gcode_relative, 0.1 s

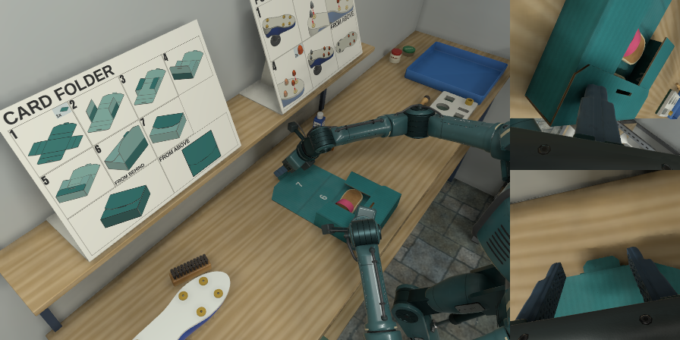R 660 -245 851, 53 -16 -83, -30 -95 -1, 68. L 390 -72 875, 3 -69 -72, 3 -72 69, 0. Base. Camera 432 656 1760, 24 -66 -71, -94 -34 0

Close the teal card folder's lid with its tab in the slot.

T1 G91 G1 X1.5 Y-0.4 Z-10.6 A0.0 B-0.4 C0.4 S67.5
T2 G91 G1 X0.0 Y0.0 Z0.0 A0.0 B0.0 C0.0 S0.3
